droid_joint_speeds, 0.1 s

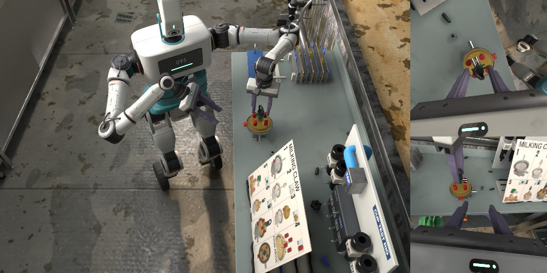R joints 72 29 -58 133 -120 80 40, 408 48 196, 45 62 -64, 81 -59 0, 60. L joints 102 54 -85 107 -79 101 14, 430 249 148, 1 0 -100, -65 -76 -1, 52. Torso joints 333. Base. Camera 1321 -347 1327, -58 21 -79, 40 91 -5

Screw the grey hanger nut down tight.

[0.00, -0.01, 0.00, 0.00, 0.00, 0.01, 0.01, 0.53, 0.02, 0.01, -0.02, 0.02, 0.00, 0.00, 1.33, 0.85, 0.000, 0.000, 0.000, 0.00]
